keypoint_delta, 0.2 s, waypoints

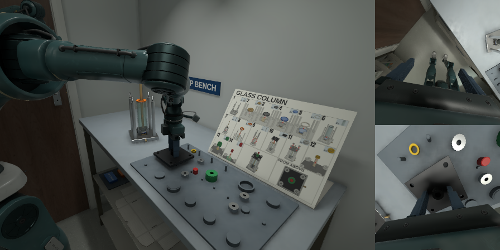R -44 365 668, 0 100 0, 38 0 -92, 46. L -614 73 873, 0 100 0, 97 0 -25, 110. Base. Camera 412, 1 36 93, 100 -3 0

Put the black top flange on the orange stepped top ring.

R500501500516499463485499537 L500501500 B499500500
